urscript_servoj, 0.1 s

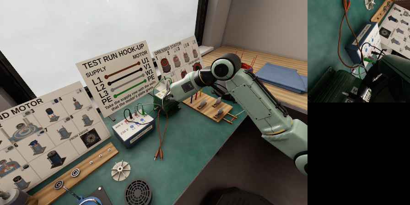R joints -2 2 123 8 -78 -89, 608 14 961, 64 -47 -61, 35 88 -32, 0, tips 23 47 128, 25 72 131, 8 54 76, -14 51 68. Torso joints 681. Camera 272 431 1362, 60 -47 -65, -66 -75 -7
servoj([-0.0387, 0.0306, 2.1492, 0.1310, -1.3622, -1.5601])
rq_move(255)
set_thumb([0.023, 0.047, 0.128])
set_index([0.025, 0.072, 0.131])
set_middle([0.008, 0.054, 0.076])
set_ring([-0.014, 0.051, 0.068])
set_torso([0.681])

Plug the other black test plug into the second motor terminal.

servoj([-0.0885, 0.0350, 2.1173, 0.0381, -1.1881, -1.4576])
set_thumb([0.024, 0.052, 0.126])
set_index([0.025, 0.066, 0.128])
